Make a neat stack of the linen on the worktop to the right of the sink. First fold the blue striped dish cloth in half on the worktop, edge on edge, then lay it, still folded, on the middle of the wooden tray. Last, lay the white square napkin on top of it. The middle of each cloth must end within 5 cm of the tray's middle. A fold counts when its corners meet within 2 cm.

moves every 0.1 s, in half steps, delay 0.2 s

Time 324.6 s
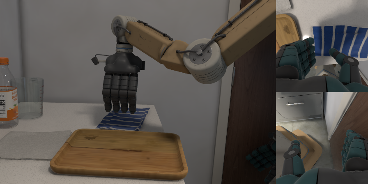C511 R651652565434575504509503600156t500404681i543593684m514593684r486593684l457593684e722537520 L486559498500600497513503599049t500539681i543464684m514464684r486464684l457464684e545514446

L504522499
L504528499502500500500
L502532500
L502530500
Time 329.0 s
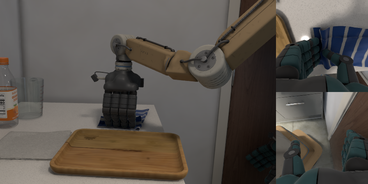C511 R651652565434575504509503600156t500404681i543593684m514593684r486593684l457593684e722537520 L486574498500600496513504599007t500514675i543481681m514481681r486481681l457481681e549518448

L504504501500500500500t500495499i500504500m500504500r500504500l500504500
Lt500495499
L504502501500500500500i500504499m500504499r500504499l500504499
Lt500494498i500504499m500504499r500504499l500504499
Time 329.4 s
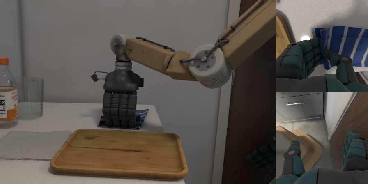C511 R651652565434575504509503600156t500404681i543593684m514593684r486593684l457593684e722537520 L486574498500600495513505599001t500511675i543484682m514484682r486484682l457484682e548518448

Li500504499m500504499r500504499l500504499
L506504499500500500500t500493498i500504499m500504499r500504499l500504499
hold
Li500504499m500504499r500504499l500504499
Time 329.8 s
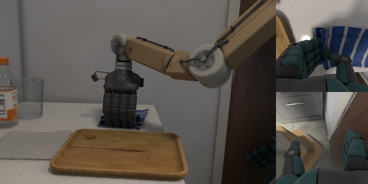C511 R651652565434575504509503600156t500404681i543593684m514593684r486593684l457593684e722537520 L486574498499600495513505599000t500511676i543486682m514486682r486486682l457486682e549518449

L504502499
Lt500494498i500503500m500503500r500503500l500503500
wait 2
Lt500493498i500504499m500504499r500504499l500504499
L504498499
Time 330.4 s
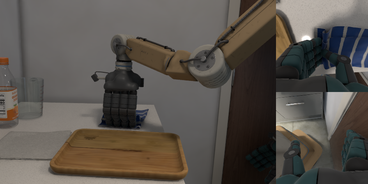C511 R651652565434575504509503600156t500404681i543593684m514593684r486593684l457593684e722537520 L486574498500600494513506599000t500509676i543488682m514488682r486488682l457488682e549518449

L504486498504500501500t500493497
L505468493506500503500t500492497i500505499m500505499r500505499l500505499
L505448489509500505500
L505444489509500505500
L505458493506500503500t500491496i500505498m500505498r500505498l500505498
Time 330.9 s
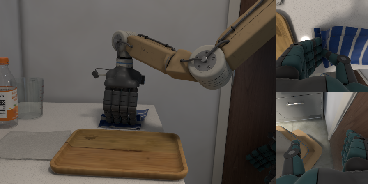C511 R651652565434575504509503600156t500404681i543593684m514593684r486593684l457593684e722537520 L486568497497600499513502599000t500509677i543489682m514489682r486489682l457489682e548518443

L504476498
L502488500
hold
Li500505498m500505498r500505498
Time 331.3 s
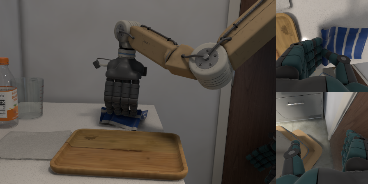C511 R651652565434575504509503600156t500404681i543593684m514593684r486593684l457593684e722537520 L486563496496600502513499599000t500509677i543489682m514489682r486489682l457489682e547516440

hold
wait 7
L502496500500500502500
hold
hold
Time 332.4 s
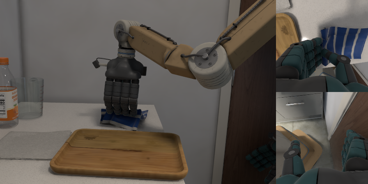C511 R651652565434575504509503600156t500404681i543593684m514593684r486593684l457593684e722537520 L486563496496600502513499599000t500509677i543489682m514489682r486489682l457489682e547516440

hold
hold
hold
hold
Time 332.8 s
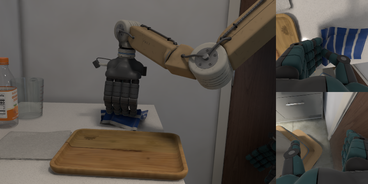C511 R651652565434575504509503600156t500404681i543593684m514593684r486593684l457593684e722537520 L486563496495600502513499599000t500509677i543489682m514489682r486489682l457489682e547516440

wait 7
L505486489502500504500
L505478477503500508500
L505472459504498512500
L507470447504496514500
L510476434499496508500
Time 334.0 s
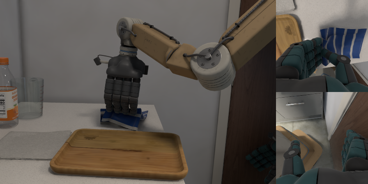C511 R651652565434575504509503600156t500404681i543593684m514593684r486593684l457593684e722537520 L486559491490599503512498599000t500509677i543489682m514489682r486489682l457489682e548516432

L509488426494498503500
L506494423490498501500
L508496422490496501500
L508496422490496501500
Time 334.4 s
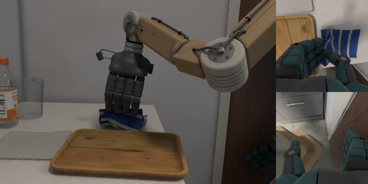C511 R651652565434575504509503600156t500404681i543593684m514593684r486593684l457593684e722537520 L487557475485599500510502599000t500509677i543489682m514489682r486489682l457489682e550512415

L508498420490496499500
L508496420490496499500
L508496422490496501500
L508500424490498499500
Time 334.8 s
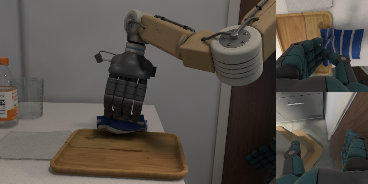C511 R651652565434575504509503600156t500404681i543593684m514593684r486593684l457593684e722537520 L489557457484598492507509599000t500509677i543489682m514489682r486489682l457489682e551504401

L509504428490498497500
L507508441489498495500
L507514457491498491500
L504520471496498488500
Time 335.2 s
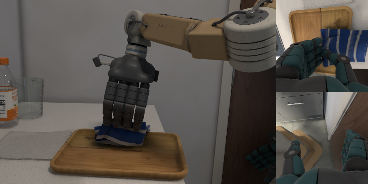C511 R651652565434575504509503600156t500404681i543593684m514593684r486593684l457593684e722537520 L490558442486598484505517598000t500509677i543489682m514489682r486489682l457489682e554496391

L504524481500498488500
L503524496507500491500
L503520508511500493500
L504518512513500492500
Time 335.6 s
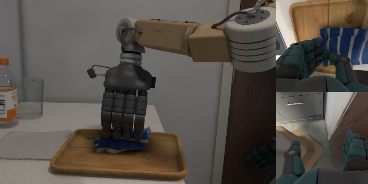C511 R651652565434575504509503600156t500404681i543593684m514593684r486593684l457593684e722537520 L490564438495599485506515599000t500509677i543489682m514489682r486489682l457489682e554498391

L504516514513500494500
L503512510512500496500
L503506506508500499500
hold
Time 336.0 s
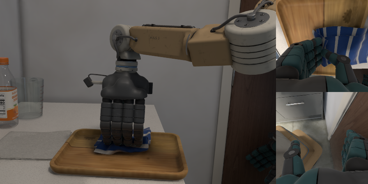C511 R651652565434575504509503600156t500404681i543593684m514593684r486593684l457593684e722537520 L490569440500600495506505600000t500509677i543489682m514489682r486489682l457489682e554498392

L502496502502500500500
hold
hold
hold
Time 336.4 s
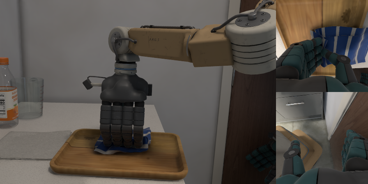C511 R651652565434575504509503600156t500404681i543593684m514593684r486593684l457593684e722537520 L490569441500600497506503600000t500509677i543489682m514489682r486489682l457489682e554498392

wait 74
L503494506
L504492512
L505490520498500500500
L505490526
L506494528
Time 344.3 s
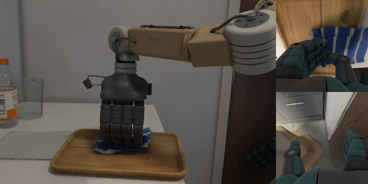C511 R651652565434575504509503600156t500404681i543593684m514593684r486593684l457593684e722537520 L490568442500600496506504600000t500509677i543489682m514489682r486489682l457489682e553499393

L504496528502500502500
L505500526504500501500
L505502524506500499500
L505502520506500499500
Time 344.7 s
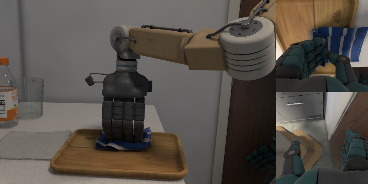C511 R651652565434575504509503600156t500404681i543593684m514593684r486593684l457593684e722537520 L491568448500600497506503600000t500509677i543489682m514489682r486489682l457489682e553503397

L504500514
hold
hold
hold
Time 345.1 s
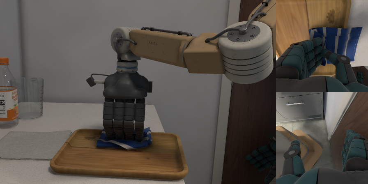C511 R651652565434575504509503600156t500404681i543593684m514593684r486593684l457593684e722537520 L491569452500600500506500600000t500509677i543489682m514489682r486489682l457489682e553504399

hold
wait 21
L503488494496500502500
L502480488493500505500
L501472480489500505500
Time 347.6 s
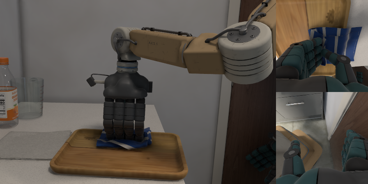C511 R651652565434575504509503600156t500404681i543593684m514593684r486593684l457593684e722537520 L491568451500600498506502600000t500509677i543489682m514489682r486489682l457489682e553504398

L503466475485500506500
L502466469481500507500
L502468467481498507500
L504474465480498505500
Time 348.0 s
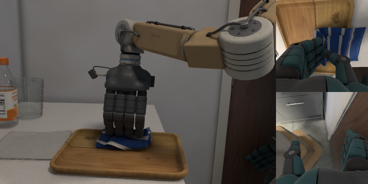C511 R651652565434575504509503600156t500404681i543593684m514593684r486593684l457593684e722537520 L491562446495599487506513599000t500509677i543489682m514489682r486489682l457489682e552501396

L503478461478500503500
L501482460476500501500
L501486462476498499500
L502490471482498498500
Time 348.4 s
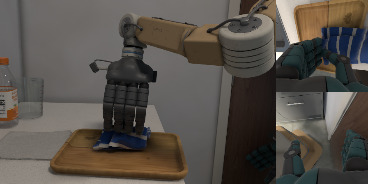C511 R651652565434575504509503600156t500404681i543593684m514593684r486593684l457593684e722537520 L490558437492596472505529596000t500509677i543489682m514489682r486489682l457489682e552501396

L502492482488500500500
L503496490
hold
L504496499498500500500
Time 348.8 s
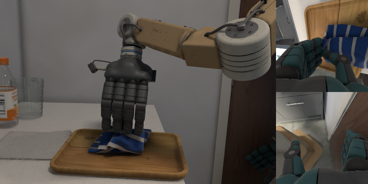C511 R651652565434575504509503600156t500404681i543593684m514593684r486593684l457593684e722537520 L490557432493593463505538593000t500509677i543489682m514489682r486489682l457489682e552503398

hold
hold
hold
hold
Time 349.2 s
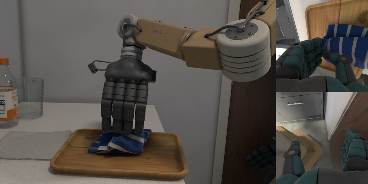C511 R651652565434575504509503600156t500404681i543593684m514593684r486593684l457593684e722537520 L490557432493592462505538592000t500509677i543489682m514489682r486489682l457489682e552503399

hold
hold
hold
hold
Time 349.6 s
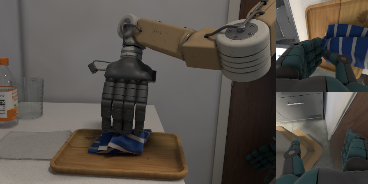C511 R651652565434575504509503600156t500404681i543593684m514593684r486593684l457593684e722537520 L490557432493592462505538592000t500509677i543489682m514489682r486489682l457489682e552503399

hold
hold
hold
hold
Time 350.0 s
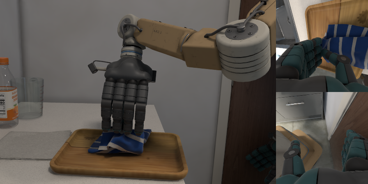C511 R651652565434575504509503600156t500404681i543593684m514593684r486593684l457593684e722537520 L490557432493592462505538592000t500509677i543489682m514489682r486489682l457489682e552503399

hold
hold
hold
hold
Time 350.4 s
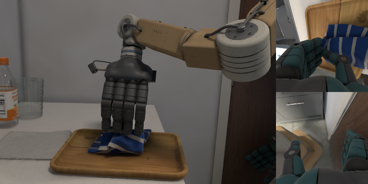C511 R651652565434575504509503600156t500404681i543593684m514593684r486593684l457593684e722537520 L490557432493592462505538592000t500509677i543489682m514489682r486489682l457489682e552503399

hold
hold
hold
hold
hold
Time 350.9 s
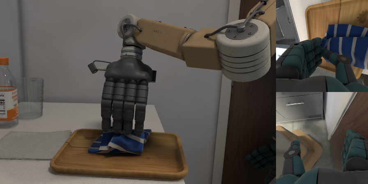C511 R651652565434575504509503600156t500404681i543593684m514593684r486593684l457593684e722537520 L490557432493592462505538592000t500509677i543489682m514489682r486489682l457489682e552503399

hold
hold
hold
hold
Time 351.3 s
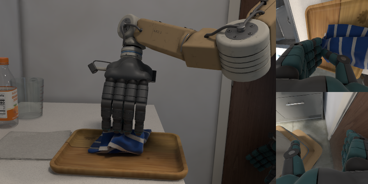C511 R651652565434575504509503600156t500404681i543593684m514593684r486593684l457593684e722537520 L490557432493592462505538592000t500509677i543489682m514489682r486489682l457489682e552503399

hold
hold
hold
hold
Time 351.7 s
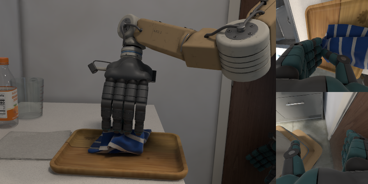C511 R651652565434575504509503600156t500404681i543593684m514593684r486593684l457593684e722537520 L490557432493592462505538592000t500509677i543489682m514489682r486489682l457489682e552503399

hold
hold
hold
hold
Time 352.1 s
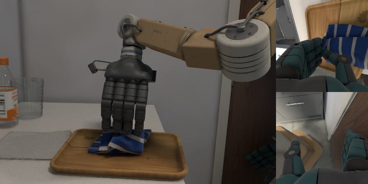C511 R651652565434575504509503600156t500404681i543593684m514593684r486593684l457593684e722537520 L490557432493592462505538592000t500509677i543489682m514489682r486489682l457489682e552503399

hold
hold
hold
hold
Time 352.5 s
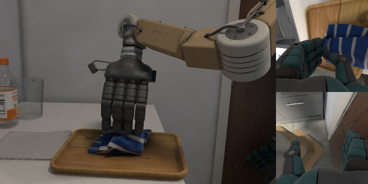C511 R651652565434575504509503600156t500404681i543593684m514593684r486593684l457593684e722537520 L490557432493592462505538592000t500509677i543489682m514489682r486489682l457489682e552503399

hold
hold
hold
hold
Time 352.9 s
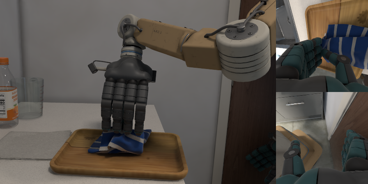C511 R651652565434575504509503600156t500404681i543593684m514593684r486593684l457593684e722537520 L490557432493592462505538592000t500509677i543489682m514489682r486489682l457489682e552503399

hold
hold
hold
hold
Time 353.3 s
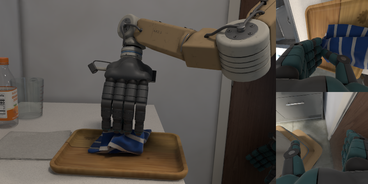C511 R651652565434575504509503600156t500404681i543593684m514593684r486593684l457593684e722537520 L490557432493592462505538592000t500509677i543489682m514489682r486489682l457489682e552503399

hold
hold
hold
hold
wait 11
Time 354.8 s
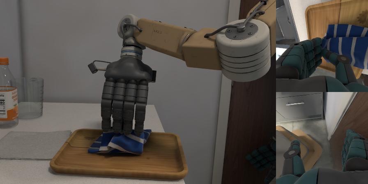C511 R651652565434575504509503600156t500404681i543593684m514593684r486593684l457593684e722537520 L490557432493592462505538592000t500509677i543489682m514489682r486489682l457489682e552503399

hold
hold
hold
hold
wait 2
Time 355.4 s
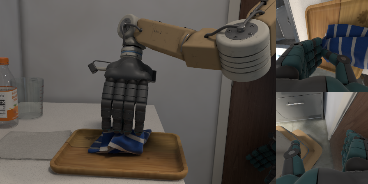C511 R651652565434575504509503600156t500404681i543593684m514593684r486593684l457593684e722537520 L490557432493592462505538592000t500509677i543489682m514489682r486489682l457489682e552503399

hold
hold
hold
hold
hold
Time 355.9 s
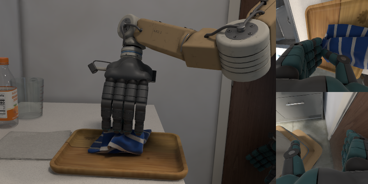C511 R651652565434575504509503600156t500404681i543593684m514593684r486593684l457593684e722537520 L490557432493592462505538592000t500509677i543489682m514489682r486489682l457489682e552503399

hold
hold
hold
hold
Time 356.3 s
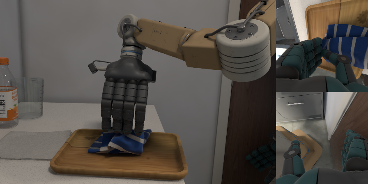C511 R651652565434575504509503600156t500404681i543593684m514593684r486593684l457593684e722537520 L490557432493592462505538592000t500509677i543489682m514489682r486489682l457489682e552503399

hold
hold
hold
hold
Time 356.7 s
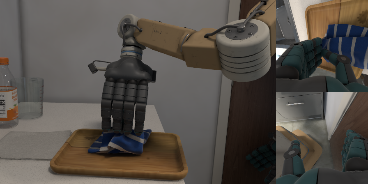C511 R651652565434575504509503600156t500404681i543593684m514593684r486593684l457593684e722537520 L490557432493592462505538592000t500509677i543489682m514489682r486489682l457489682e552503399

hold
hold
hold
hold
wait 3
